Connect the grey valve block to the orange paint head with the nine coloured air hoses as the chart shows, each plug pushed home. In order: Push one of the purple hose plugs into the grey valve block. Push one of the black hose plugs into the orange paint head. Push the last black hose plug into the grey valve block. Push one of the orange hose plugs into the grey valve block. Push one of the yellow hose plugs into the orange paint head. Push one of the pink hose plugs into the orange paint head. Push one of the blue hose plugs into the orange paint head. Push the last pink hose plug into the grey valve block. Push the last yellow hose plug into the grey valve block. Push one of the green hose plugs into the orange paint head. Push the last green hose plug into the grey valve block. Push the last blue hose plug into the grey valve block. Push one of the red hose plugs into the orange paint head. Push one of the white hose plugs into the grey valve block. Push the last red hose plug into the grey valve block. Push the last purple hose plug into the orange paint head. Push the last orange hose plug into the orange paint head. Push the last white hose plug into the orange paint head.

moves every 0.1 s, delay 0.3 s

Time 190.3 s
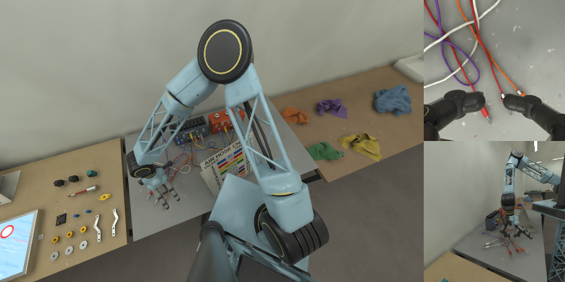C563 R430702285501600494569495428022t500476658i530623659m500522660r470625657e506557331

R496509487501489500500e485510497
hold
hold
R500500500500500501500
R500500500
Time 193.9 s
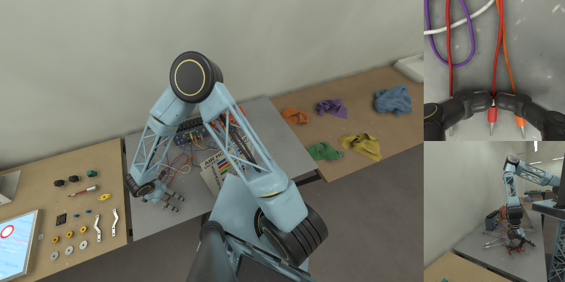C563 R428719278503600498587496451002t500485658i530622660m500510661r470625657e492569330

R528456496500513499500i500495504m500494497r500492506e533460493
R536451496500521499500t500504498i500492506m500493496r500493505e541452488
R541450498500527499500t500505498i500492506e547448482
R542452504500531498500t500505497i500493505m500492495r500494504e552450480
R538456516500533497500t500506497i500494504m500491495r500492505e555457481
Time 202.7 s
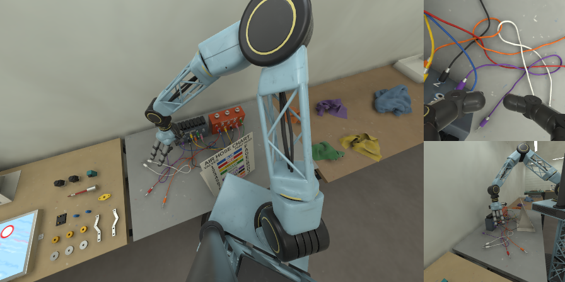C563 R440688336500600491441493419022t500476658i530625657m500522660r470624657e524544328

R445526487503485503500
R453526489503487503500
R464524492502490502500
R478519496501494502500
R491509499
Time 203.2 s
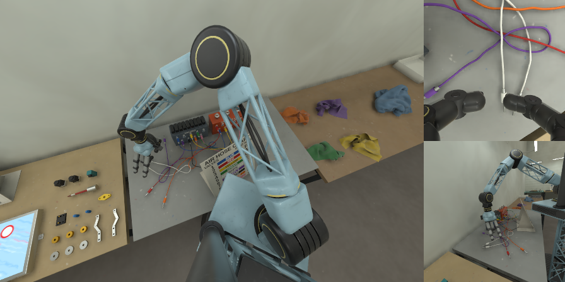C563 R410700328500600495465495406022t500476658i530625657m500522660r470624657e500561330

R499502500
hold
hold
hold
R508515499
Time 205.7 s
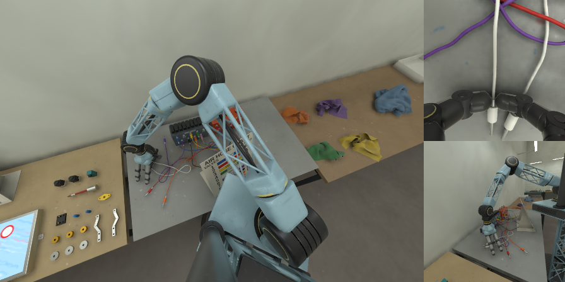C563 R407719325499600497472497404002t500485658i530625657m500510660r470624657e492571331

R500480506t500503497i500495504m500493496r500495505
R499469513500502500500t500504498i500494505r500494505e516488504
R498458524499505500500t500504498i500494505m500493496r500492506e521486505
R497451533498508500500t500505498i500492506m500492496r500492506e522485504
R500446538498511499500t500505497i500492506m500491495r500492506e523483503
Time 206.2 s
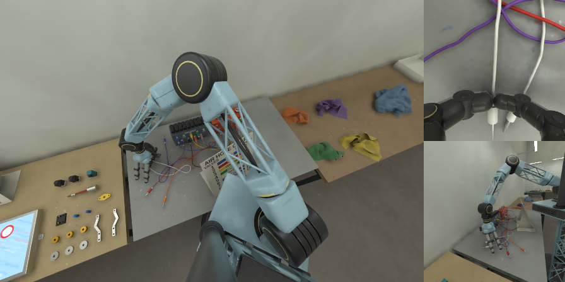C563 R406712327499600497471497404000t500486658i530620661m500509660r470621661e495567331

R509447536498515499500t500506497i500492506r500492505
R526452526497517499500i500492505m500490494r500492505
R543459513497517498500i500493504r500492505
R555467498497515499500i500495503r500492505
R560475488496514499500i500494503r500492505
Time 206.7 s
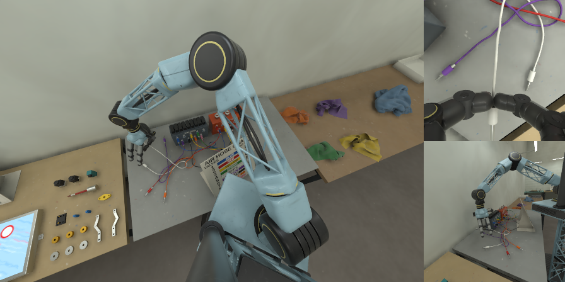C563 R410686344499600494451494413000t500486658i530609669m500509660r470608669e509556332

R564483484496513499500i500494503r500494503
R565488484496512499500
R565491485496512499500i500495502
R566493488496513499500i500495502r500498501
R567497496495514499500
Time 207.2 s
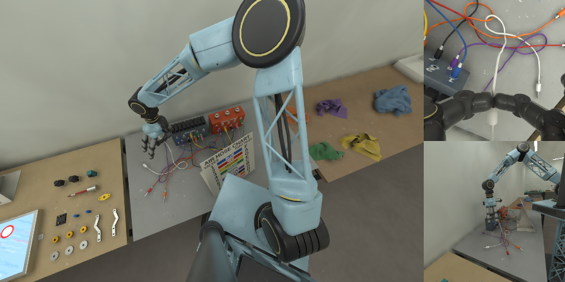C563 R440674339497599489431490428000t500486658i530600674m500508660r470597675e533537324

R567500504495515500500
R565505516494516500500
R561510524494516500500
R554520531493516501500
R545530533494514502500
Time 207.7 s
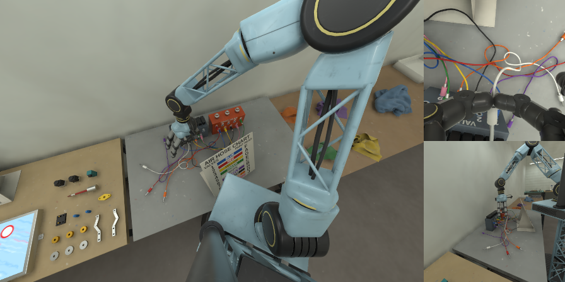C563 R473673339493598484415486448000t500486658i530596676m500508660r470596676e556526316

R531542525495508502500
R517548513496503501500
R506543504498500501500
R501531501500499500500
R500516500
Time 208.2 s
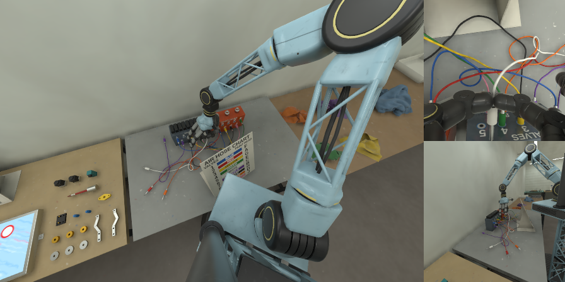C563 R493690352486596475408479467000t500486658i530595676m500508660r470595676e569538328

hold
R500500500
hold
hold
hold
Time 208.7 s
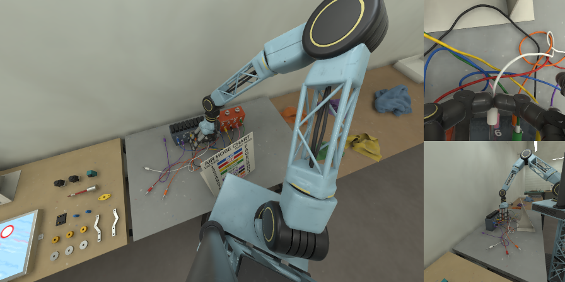C563 R493698352487596475408478467000t500486658i530595676m500508660r470595676e568543334

R499501503499500500500
R498501507
R497501509
R498500507
R498500506501500501500
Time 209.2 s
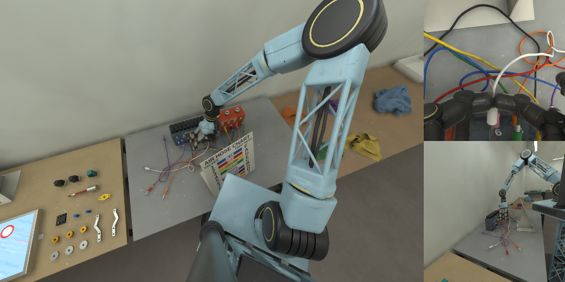C563 R493699353487596474408478467000t500486658i530595676m500508660r470595676e568544335

R498500506503499502500
R498500505507499503500
R498499504511498505500
R498499503513497506500
R499500503514497506500
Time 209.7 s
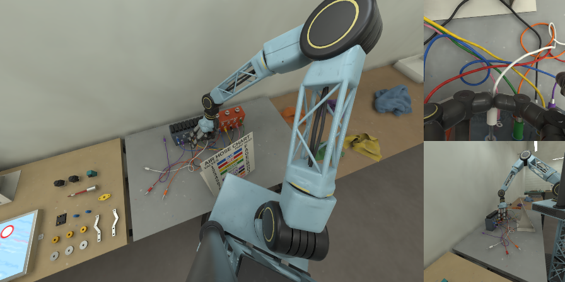C563 R492699357485596478409478465000t500486658i530595676m500508660r470595676e568544334

R499500505515497507500
R498499506515497507500
R497499510512498506500
R496499512509499505500
R495499514505499503500
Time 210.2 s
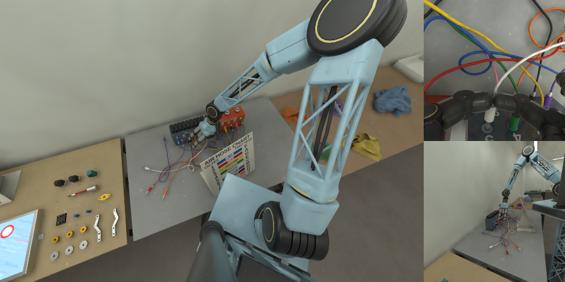C563 R491699359475597501414478455000t500486659i530595676m500508660r470595676e565536327

R494499517
R493499518
R495500513
hold
hold
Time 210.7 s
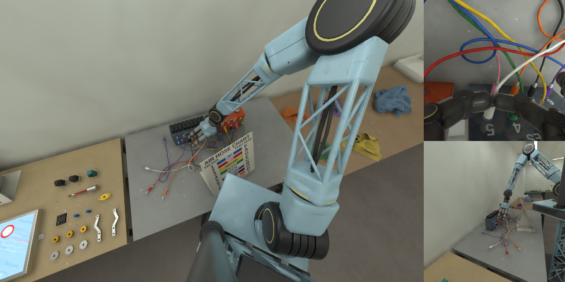C563 R489699363471595507415478452000t500485659i530595676m500509660r470595676e563535326

R498500505
R500500500
hold
R500500500
hold
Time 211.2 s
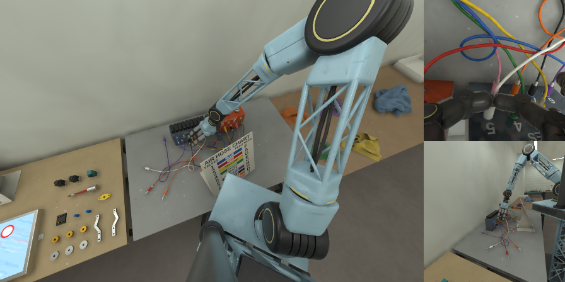C563 R489699363471595508415478452000t500485659i530595676m500509660r470595676e563535326

hold
R499500503
R498500505
R497500508
R496500510
R496500511
hold
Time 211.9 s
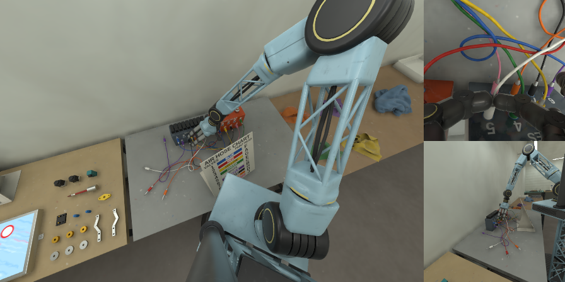C563 R489699363471595507415478452000t500485659i530595676m500509660r470595676e563535327

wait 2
R497499506
R499499502
hold
R499500502
hold
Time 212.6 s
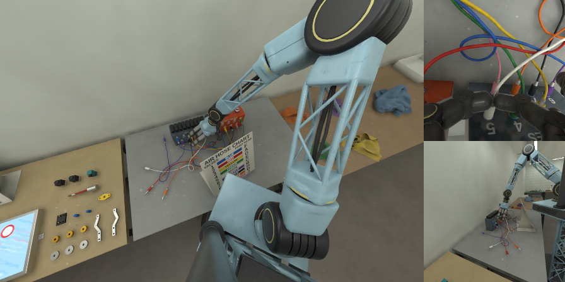C563 R489699363471595507415478452000t500485659i530595676m500509660r470595676e563535326

hold
Ri500502499m500491495r500502499
Rt500502497i500513493m500498498r500514492
Rt500496499i500525485m500507500r500517490
Rt500494499i500521487m500510500r500522485
Rt500494500i500515489m500511502r500516489
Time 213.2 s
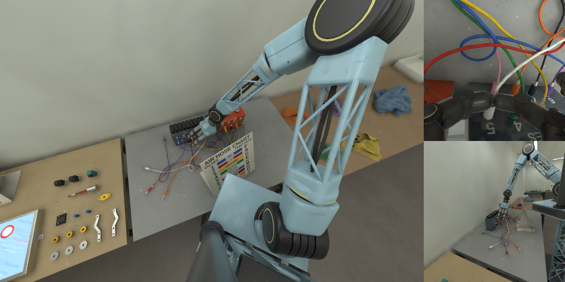C563 R489699363471595507415478452000t500485659i530596675m500509660r470596676e563535326

R500499502t500494500i500508493m500506501r500512490
Rt500494500m500502500r500507495
Rt500496500
Rt500500501m500499500r500503497
Rt500502500
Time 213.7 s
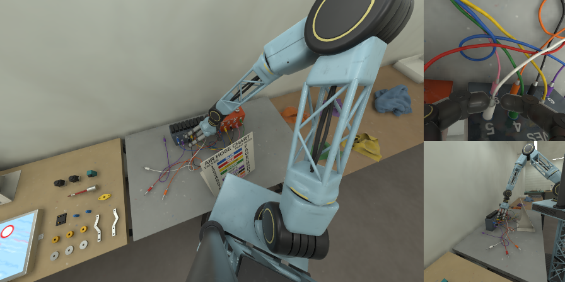C563 R489699363470595508415478452016t500479658i530623659m500519660r470622659e563535326

R501501498t500502500
R502501494
R502501491
R503501489500499501500
R503501492
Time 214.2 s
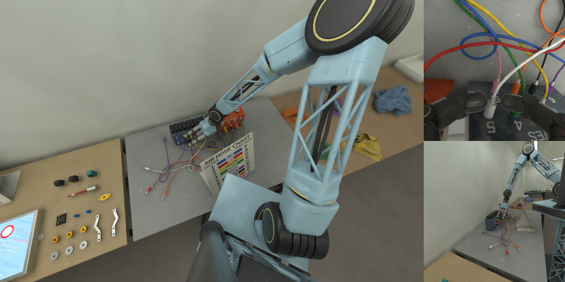C563 R490699363471595508415478452016t500479658i530624657m500518660r470625657e563535326

hold
R500500499
hold
hold
Rt500503500m500497500
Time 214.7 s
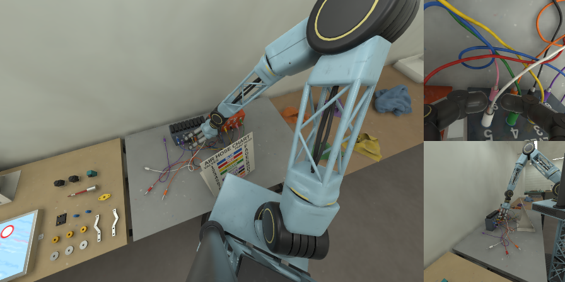C563 R490699359470595508416477451016t500479658i530624657m500518660r470625657e563534325

Rt500504500m500495500
Rt500504500m500495500
Rt500504500m500495500
Rt500504500m500495500
Rt500504500m500495500
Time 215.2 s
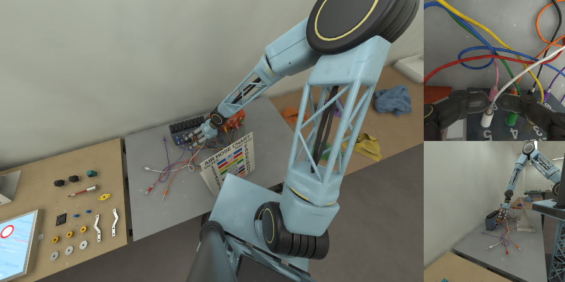C563 R490700359470595507416477451009t500482658i530624657m500514660r470625657e563534325

Rt500504500m500495500
Rt500504500m500495500
Rt500505500m500494500
Rt500505499m500494499
Rt500503498m500495497r500499501
Rt500505496i500495504m500491494r500494505
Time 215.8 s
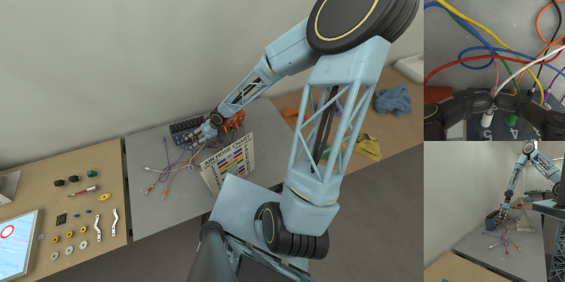C563 R490699359470595508416477451000t500487659i530624657m500508662r470625657e563534325

Rt500508495i500493506m500488492r500493506
Ri500492506r500492506
Ri500492506r500492506
Ri500492506r500492506
Ri500492505r500492505
Ri500492505r500492505
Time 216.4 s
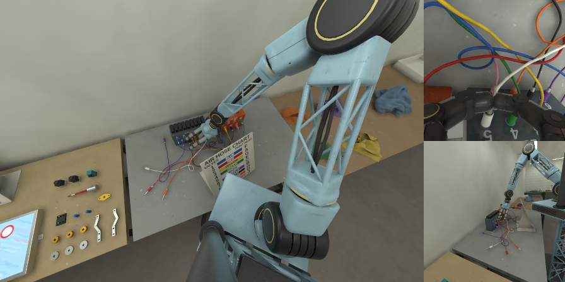C563 R490700359470595507416477451000t500488658i530616664m500507660r470616664e563534325

Ri500492505r500492505
Ri500492505r500492505
R499500502i500492504r500492505
R497500507i500491504r500492504
R497499508i500493503
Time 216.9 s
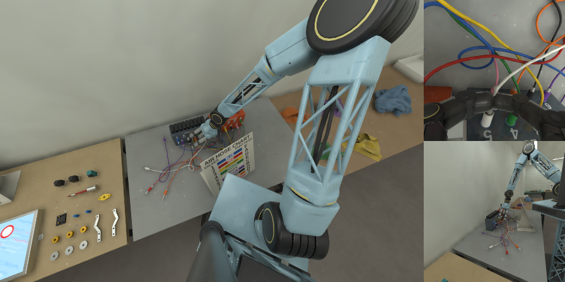C563 R490700359470595507416477451000t500488658i530604672m500507660r470604672e563534325

R498499507
R497499507r500497501
R497500508
R496499509
hold
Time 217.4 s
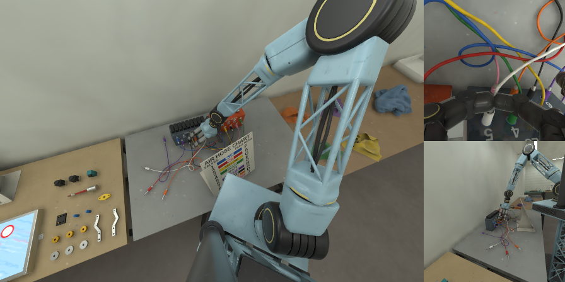C563 R490700361470595507416477451000t500489658i530595676m500507660r470595676e563535326

R497499506t500505497m500490495
R498500502t500503498i500504499m500494497r500504498
R499500501i500509496r500509496
Ri500510495m500493497r500511495
Rt500504498i500506497m500492496r500507497
Rt500505497i500502499r500502499
Ri500498501m500491495r500498501
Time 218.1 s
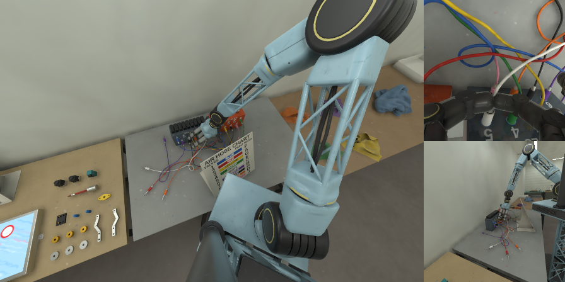C563 R490700360470595508416477451000t500488658i530601674m500507660r470600674e563534326

Rt500504498i500499500m500493496r500500499
Rt500497499i500509495m500502498r500509494
Rt500490500i500519487m500511500r500516489
Rt500488500i500518487m500514500r500516489
Rt500489500i500512490m500513500r500512491
Rt500494500m500507500r500508494
Rt500498500m500502500
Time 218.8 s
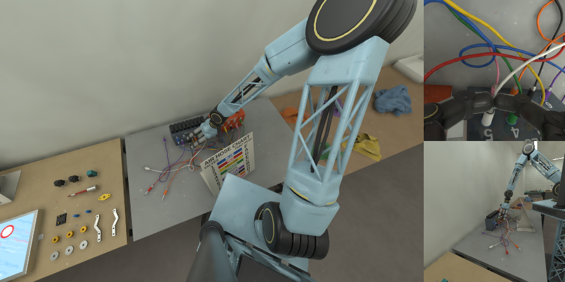C563 R490699361470595508416477451006t500483657i530616664m500513660r470614665e563534326

hold
hold
hold
R501489497496502498500
R503471492489504494500e519492490
R498457485484502489500e509487485
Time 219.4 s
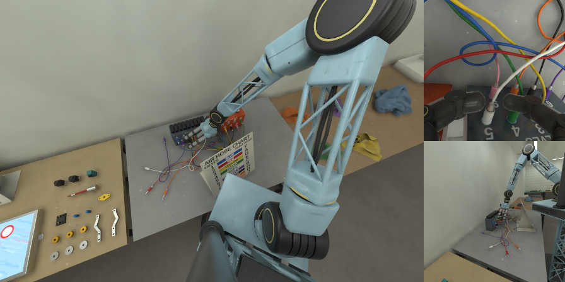C563 R490700361470595507416477451022t500476658i530624657m500522660r470625657e563535326

R485455476483494486500e486487486
R470464469485483486500e470495495
R458481462491472489500
R451496456497464494500
R448504452502460497500
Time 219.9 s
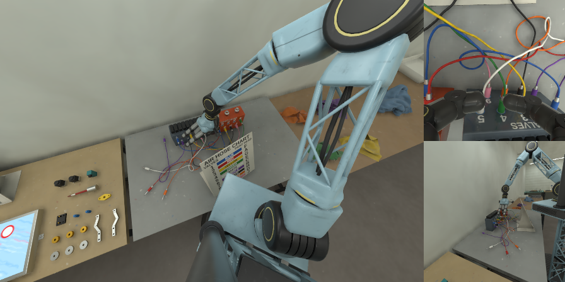C563 R487684353485598488414481453022t500476658i530624657m500522660r470625657e562530320

R447506452503459500500
R449507452504460501500
R449507454504461502500
R449509453503461503500
R450511454503461503500
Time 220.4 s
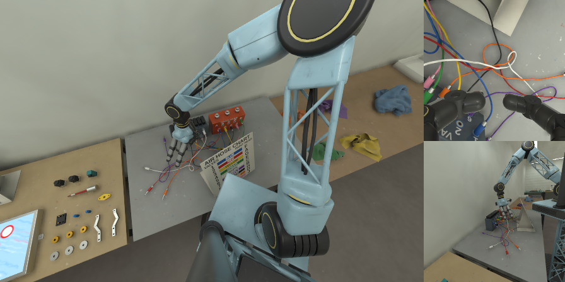C563 R462682331503599484459486410022t500476658i530624657m500522660r470625657e540535324

R451516455503462504500
R451519455502463504500
R452522456501464504500
R454525458501466504500
R456527459501467505500
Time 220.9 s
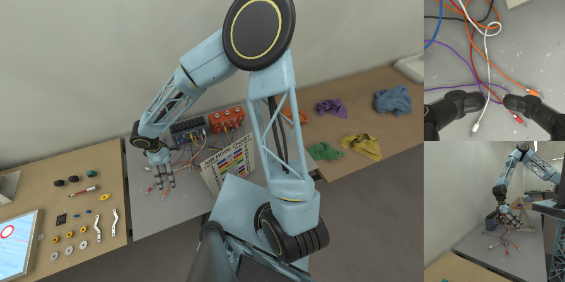C563 R436689307507600493527492404022t500476658i530624657m500522660r470625657e515545325

R461528464500471504500
R471526474500478504500
R482521483500486503500
R492511492500494502500
hold
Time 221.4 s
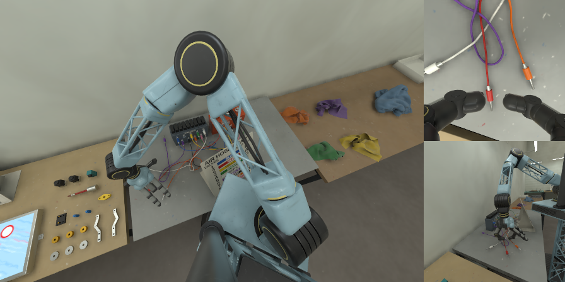C563 R414702287504600497575495434022t500476658i530624657m500522660r470625657e492561325

hold
hold
hold
R504515507
R508530513
